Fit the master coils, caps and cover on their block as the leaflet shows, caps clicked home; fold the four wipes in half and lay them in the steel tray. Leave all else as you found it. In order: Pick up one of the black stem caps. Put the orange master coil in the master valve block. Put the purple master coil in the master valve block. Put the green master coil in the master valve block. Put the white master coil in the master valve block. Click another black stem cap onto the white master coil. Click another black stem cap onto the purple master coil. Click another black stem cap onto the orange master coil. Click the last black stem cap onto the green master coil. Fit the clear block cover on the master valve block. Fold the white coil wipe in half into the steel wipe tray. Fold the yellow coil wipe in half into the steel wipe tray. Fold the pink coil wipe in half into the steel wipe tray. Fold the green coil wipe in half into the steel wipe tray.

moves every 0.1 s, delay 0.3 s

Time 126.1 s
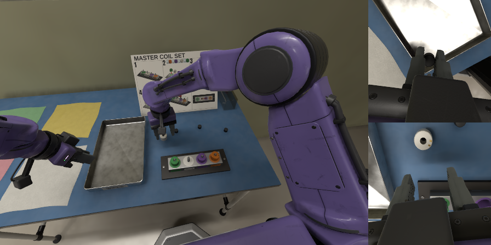C550 R485634345501600499595500530053e538531301 L427617309517595526584500446018e458508247 E488550

R499533504501501500497e496521511
R500528501
R500520500
R500514499
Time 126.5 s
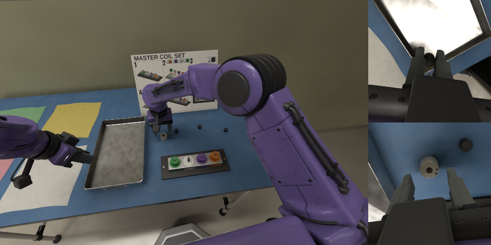C550 R482643353500600499598500519050e533542305 L427617309517595526584500446018e458508247 E488550

hold
hold
R500501500
hold
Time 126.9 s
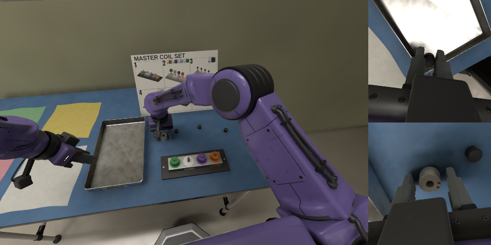C550 R482651353500600500598500518050e532547308 L427617309517595526584500446018e458508247 E488550

hold
hold
R500500500500500500460
R500500500500500500460
R500500500500500500465
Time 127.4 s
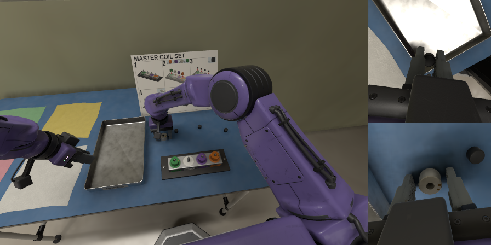C550 R482652353500600500598500518050e532547308 L427617309517595526584500446018e458508247 E488550

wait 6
R500496500
R501490500
R502481498500499500500
R504474496
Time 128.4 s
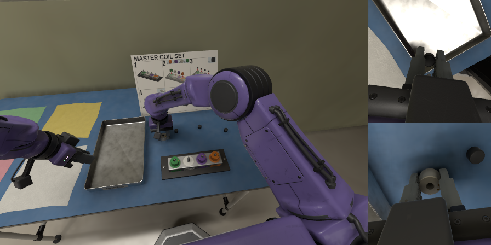C550 R482652353500600500598500518031e531547308 L427617309517595526584500446018e458508247 E488550

R507466492500497500500
R510462488500495500500
R513460484500494500500
R516462481499493500500
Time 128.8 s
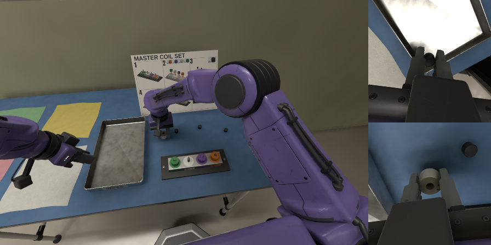C550 R482646352500600500598500519031e533544307 L427617309517595526584500446018e458508247 E488550

R519468477499493500500
R522475474499493500500
R526483470500493499500e526473483
R528489467500492499500
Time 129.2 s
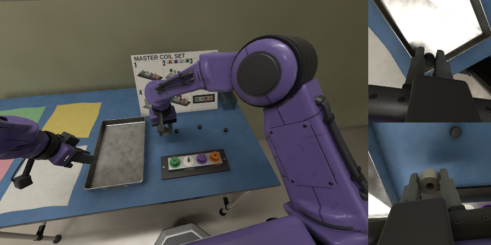C550 R487633347499600500597501526031e538533302 L427617309517595526584500446018e458508247 E488550

R530494464499492499500
R532497462499492500500
R533499461499492500500
R533501461499493500500
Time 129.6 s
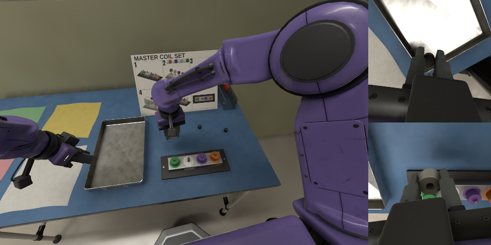C550 R495627338500600501594500534031e547523296 L427617309517595526584500446018e458508247 E488550

R528504466499493499500
R522507473500494499500
R514512483
R507515492500498500500
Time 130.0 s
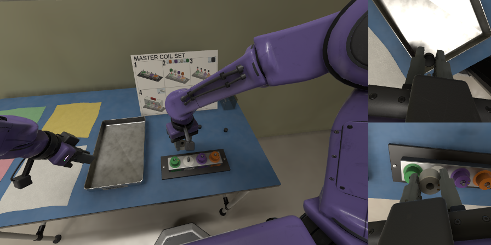C550 R506627325499600500591501542031e555516290 L427617309517595526584500446018e458508247 E488550

R503514497
R501511499
R501507500
hold
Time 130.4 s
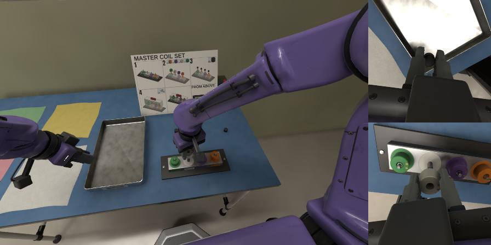C550 R510631320500600500589500546031e558514287 L427617309517595526584500446018e458508247 E488550

R500501500
hold
hold
hold
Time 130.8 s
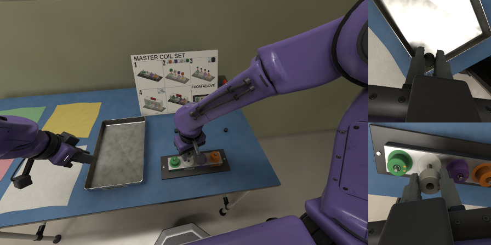C550 R511633320500600500589500546031e556515289 L427617309517595526584500446018e458508247 E488550

R500500500
R500502500
R500504500
R499506500
R499508500
R500510499
R500512499
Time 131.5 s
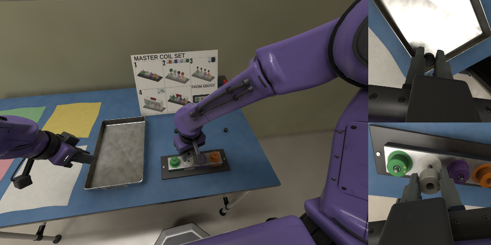C550 R511634320500600500589500546031e556515289 L427617309517595526584500446018e458508247 E488550

R500513499
R500513500
R500514500
R500512500
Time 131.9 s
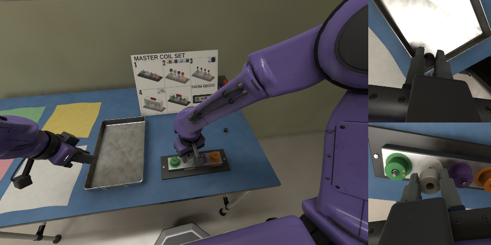C550 R510638319500600500589500546031e554516290 L427617309517595526584500446018e458508247 E488550

R500509500
R500505500
hold
hold
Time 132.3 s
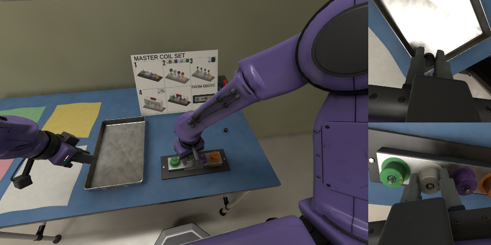C550 R510642319500600500589500546031e551518292 L427617309517595526584500446018e458508247 E488550

hold
R500500500500500500510
R500500500500500500507
hold
hold
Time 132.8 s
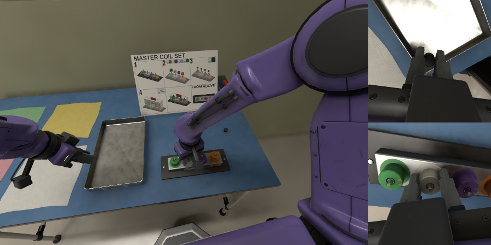C550 R510643319500600500589500546031e551519293 L427617309517595526584500446018e458508247 E488550

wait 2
R500496500
R500491500
R500484500
R500478500
R499474503
R498472507e517493494
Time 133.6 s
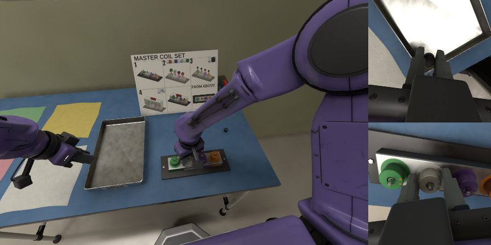C550 R510642320500600500589500546038e551519292 L427617309517595526584500446018e458508247 E488550

R495473516
R492477524
R489486534500502500500
R487496542500504500500
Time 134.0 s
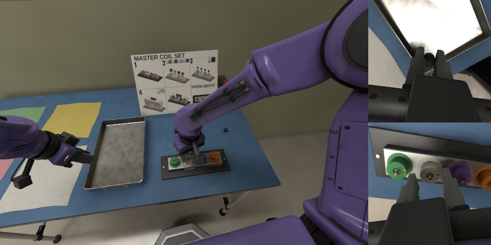C550 R510634320500600500589500546038e555515289 L427617309517595526584500446018e458508247 E488550

R485505547500506500500
R483511551500506500500
R483513552500506500500
R483514553500506500500
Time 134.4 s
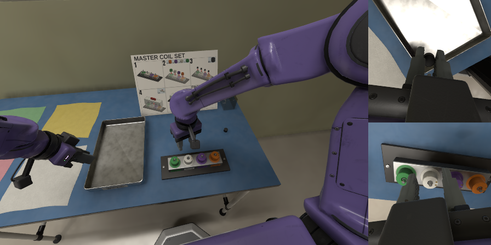C550 R507628330499600500589500545038e557517292 L427617309517595526584500446018e458508247 E488550

R484515550501506500500
R485517546501506500500
R488521537501505500500
R491526528
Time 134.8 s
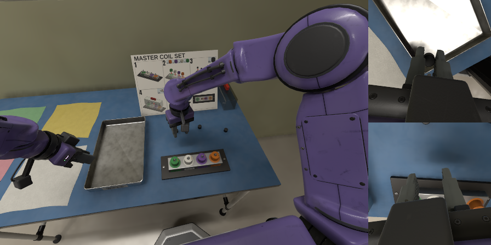C550 R501632347500600499592501538038e551527302 L427617309517595526584500446018e458508247 E488550

R494531517e492529515
R498534508501501500500
R499532503
R500526500501501500497
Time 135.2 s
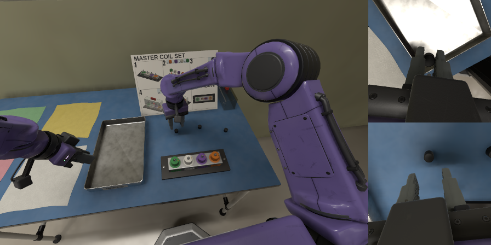C550 R497638360500600499594500533038e545538309 L427617309517595526584500446018e458508247 E488550

R500518500
R500513499
R500507500
hold
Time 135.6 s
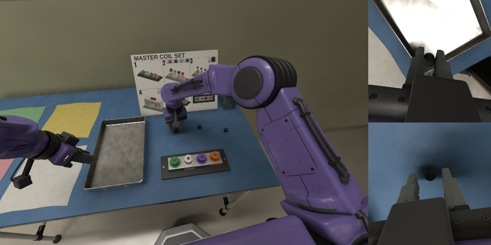C550 R496649363500600500595500532037e542545312 L427617309517595526584500446018e458508247 E488550

hold
hold
hold
hold
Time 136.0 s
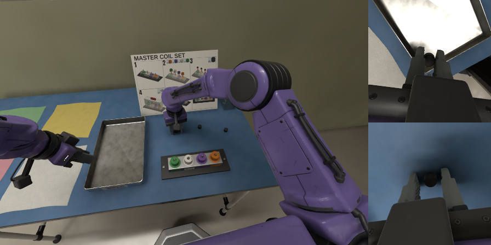C550 R496652363500600500595500532035e542547313 L427617309517595526584500446018e458508247 E488550

R500500500500500500464
hold
hold
hold
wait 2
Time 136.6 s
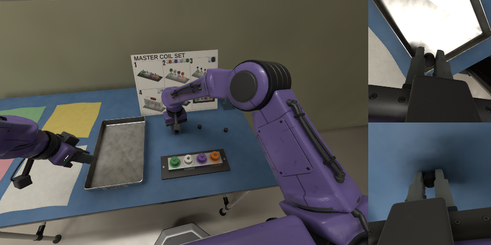C550 R496652363500600500595500532019e542547313 L427617309517595526584500446018e458508247 E488550

R500496499
R500490499
R501481497
R502473495
R504466489
R506462482
R508461476
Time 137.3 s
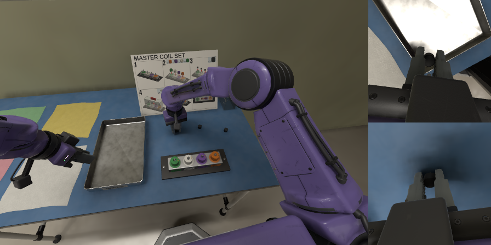C550 R496650362500600500595500532019e542545312 L427617309517595526584500446018e458508247 E488550

R509463473
R510469469
R511476466
R513484462e517473479
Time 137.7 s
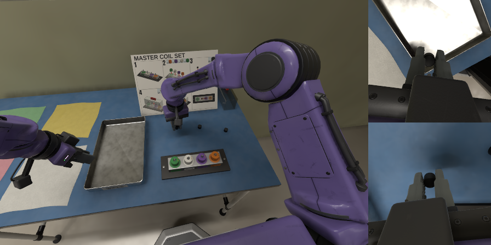C550 R498638358500600501595500532019e546535307 L427617309517595526584500446018e458508247 E488550

R514490459
R515495457
R515498455
R515499453
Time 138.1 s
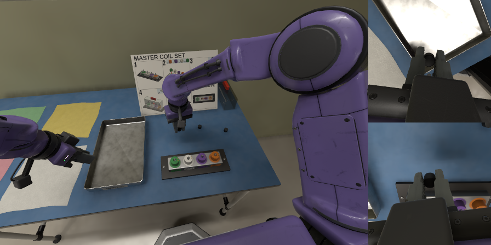C550 R501629347500600501595500532019e550525299 L427617309517595526584500446018e458508247 E488550

R515500454
R513503459
R511506467
R507511479
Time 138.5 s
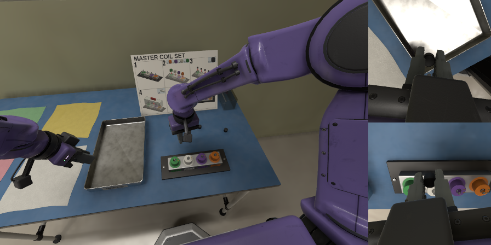C550 R506628332500600501595500532019e555517292 L427617309517595526584500446018e458508247 E488550

R504514489
R501514496
R500511499
R500506500
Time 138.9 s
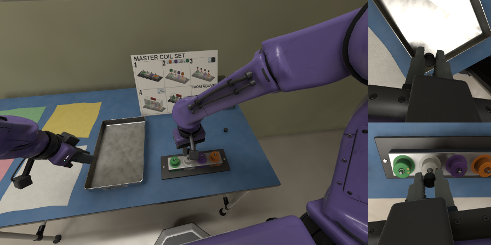C550 R510629321500600500595500532019e556513286 L427617309517595526584500446018e458509247 E488550

hold
hold
hold
R500501500
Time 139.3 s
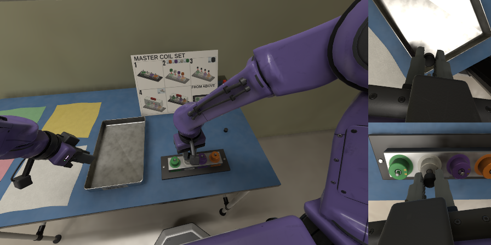C550 R510633319500600500595500532019e554514287 L427617309517595526584500446018e458508247 E488550

R500503500
R500504500
R500506500
R501506500
R501507500
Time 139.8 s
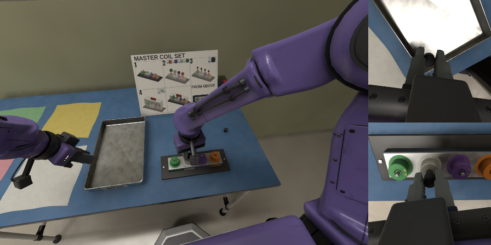C550 R510634319500600500595500532019e554515287 L427617309517595526584500446018e458508247 E488550

R500506500
R500506500
R500506500
R500506500
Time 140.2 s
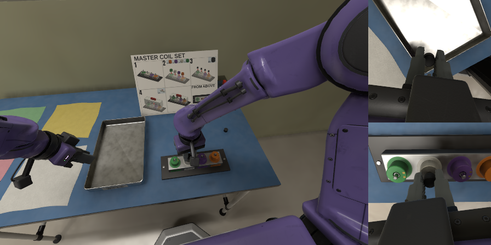C550 R511636319500600500595500532019e553515288 L427617309517595526584500446018e458508247 E488550

R500505500
R500506500
hold
hold
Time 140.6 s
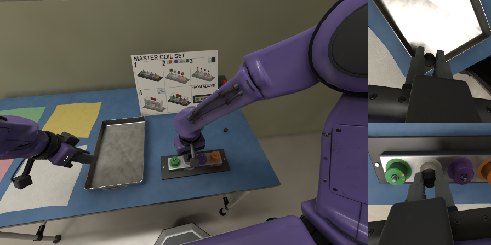C550 R511637320500600500595500532019e552516289 L427617309517595526584500446018e458508247 E488550

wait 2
R500504500
R500503500
R500501500
R500500500
R500499500500499500500
R500498500
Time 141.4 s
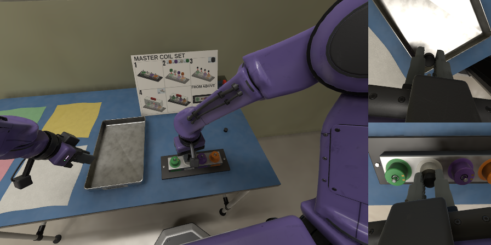C550 R510638320500600500595500532019e551516289 L427617309517595526584500446018e458509247 E488550

R500497500
R500497500500500500500
hold
hold
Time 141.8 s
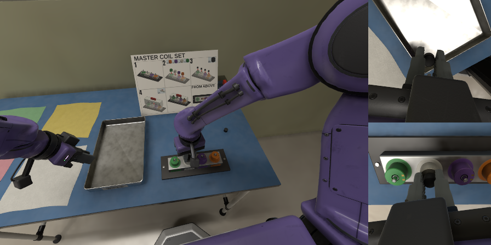C550 R511637319500600500595500532019e552516289 L427617309517595526584500446018e458508247 E488550

R500497500500500500513
hold
hold
hold
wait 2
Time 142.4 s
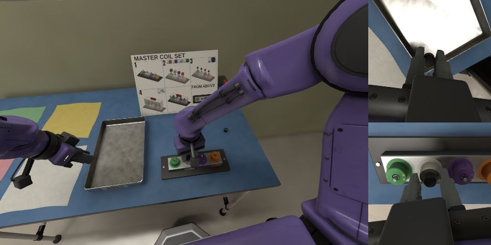C550 R510637320500600500595500532032e552516289 L427617309517595526584500446018e458508247 E488550

R501496500
R501491500
R502484505
R503479511
R507480523e518499503
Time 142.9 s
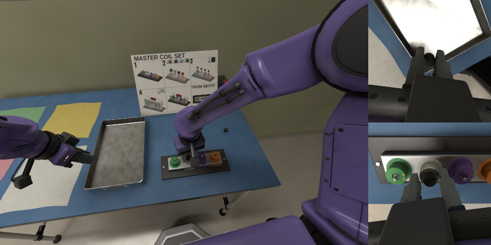C550 R511637320500600500595500532032e552516289 L427617309517595526584500446018e458508247 E488550

R510484533500500500503e518504510
R513494544e515511519
R515502550500500500504
R517508554
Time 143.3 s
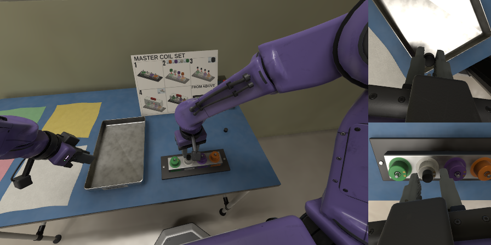C550 R512631323500600500595500532032e557514288 L427617309517595526584500446018e458508247 E488550

R518511555
R517511556
R517512555501500500504
R517512554
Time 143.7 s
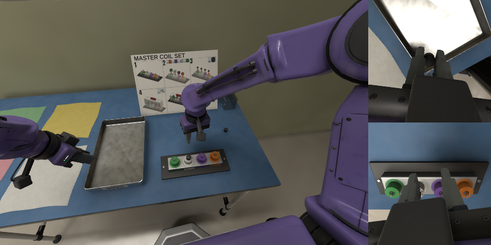C550 R516630338500600499595501532036e561519295 L427617309517595526584500446018e458508247 E488550

R516514551
R513518542
R510524532
R505530519
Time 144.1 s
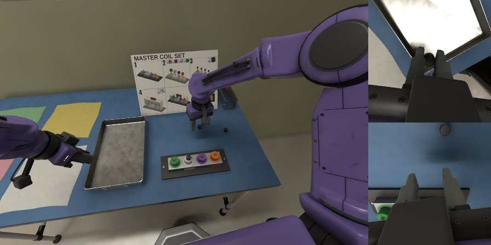C550 R522634356500600499595501532040e563527304 L427617309517595526584500446018e458508247 E488550

R502534509501500500497
R500532503e496519511
R499527500e497516509
R499520500
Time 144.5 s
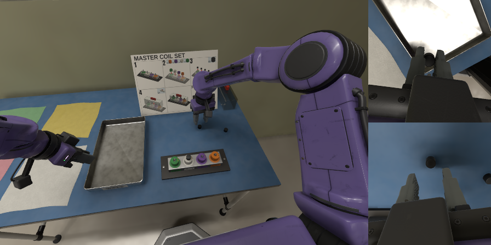C550 R525641369500600499595501532040e562537311 L427617309517595526584500446018e458508247 E488550

R500513500
R500507500
hold
hold
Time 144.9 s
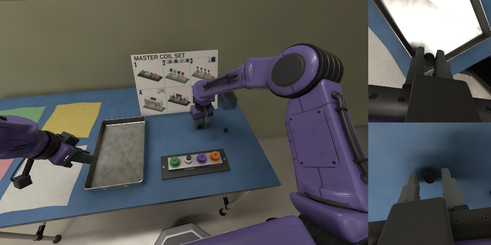C550 R526650369500600500595500532037e561542315 L427617309517595526584500446018e458508247 E488550

hold
R500500499500500500463
hold
R500500500
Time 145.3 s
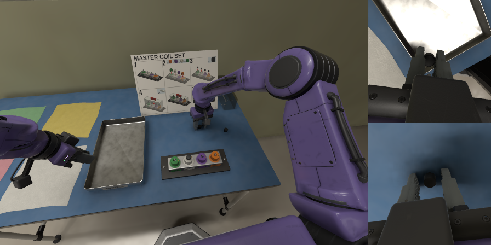C550 R526652369500600500595500532037e561543315 L427617309517595526584500446018e458508247 E488550

hold
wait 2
R500496500
R500490499
R500481497
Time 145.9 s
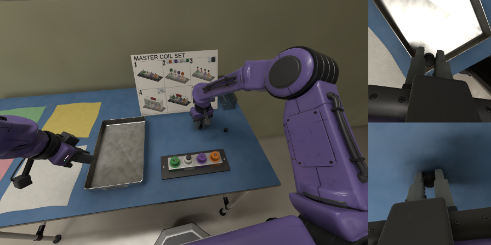C550 R526652369500600500595500532018e561543315 L427617309517595526584500446018e458508247 E488550

R499473493
R499465486
R499461479
R500461474
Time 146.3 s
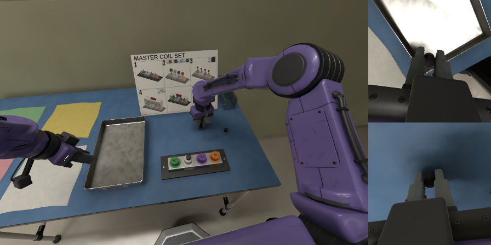C550 R526649369500600500595500532018e561542314 L427617309517595526584500446018e458508247 E488550

R499463470
R499469466
R499476462e509474475
R499484458e508477476
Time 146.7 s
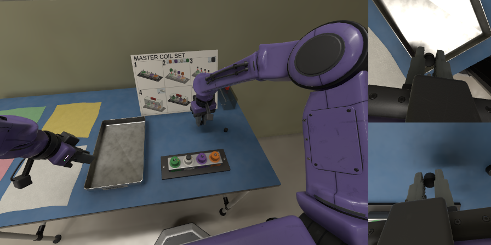C550 R525636362499600501595500532018e563532308 L427617309517595526584500446018e458508247 E488550

R499491455e506479476
R498495452e503480476
R498498451
R498499450
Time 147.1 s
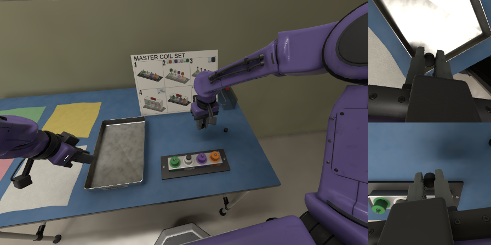C550 R525628350499600501595500532018e566522299 L427617309517595526584500446018e458509247 E488550

R499501451
R499503456
R499506463
R500510476
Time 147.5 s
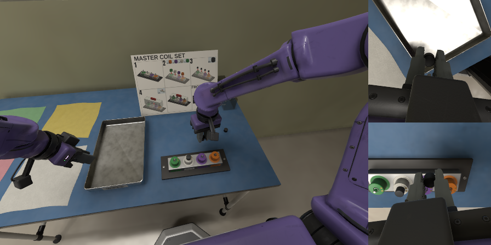C550 R524628334500600501595500532018e567516291 L427617309517595526584500446018e458509247 E488550

R500514487
R499514495
R500511498
R500507500
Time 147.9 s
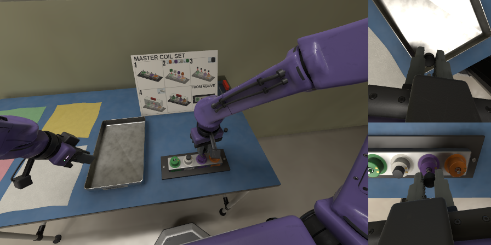C550 R524630322500600500595500532018e566512285 L427617309517595526584500446018e458509247 E488550

hold
R500501500
hold
hold
